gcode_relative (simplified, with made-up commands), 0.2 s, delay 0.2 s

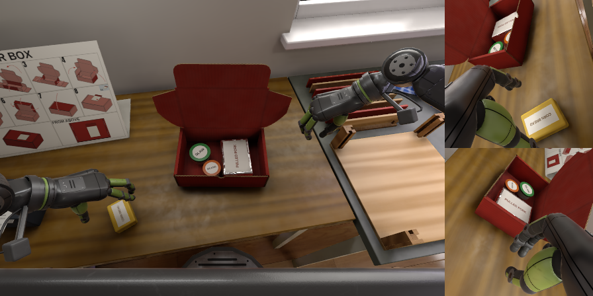R 434 -251 944, -1 0 -100, 4 100 0, 21, tips 15 28 124, 24 64 125, 7 65 125, -10 40 66, -21 39 60. L 255 273 896, 0 -1 -100, -55 84 -1, 96, tips 15 10 124, 24 -99 126, 6 -103 125, -10 -40 66, -22 -39 60. Base. Head 0 57. Camera 91 0 1408, 54 0 -84, 0 -100 0

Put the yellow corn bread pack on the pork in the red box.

T1 G91 G1 X0.0 Y0.0 Z0.0 A0.0 B0.0 C0.0 S21.0
T2 G91 G1 X0.4 Y0.4 Z-15.8 A0.0 B0.0 C-0.3 S87.2
T2 M100 (thumb) 0.2 -5.3 0.6
T2 M100 (index) -0.4 4.3 0.6
T2 M100 (middle) 0.0 4.8 0.0
